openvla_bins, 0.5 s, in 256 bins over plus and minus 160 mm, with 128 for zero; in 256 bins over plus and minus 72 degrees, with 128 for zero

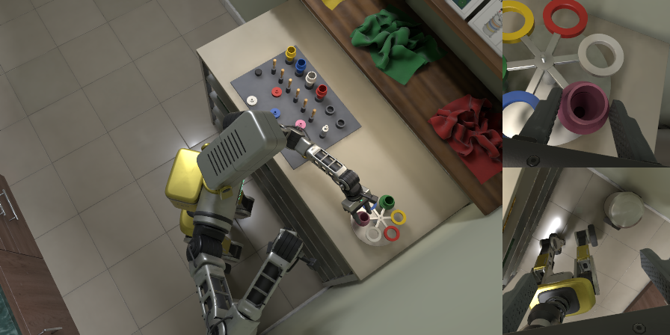R 86 258 1174, -1 32 95, -24 92 -32, 110. L 445 193 1595, 41 71 57, -76 62 -21, 51. Base. Camera 1666, 1 -32 -95

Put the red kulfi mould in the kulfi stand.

128 128 128 128 128 128 255 110 64 109 134 122 128 124 128 128 128
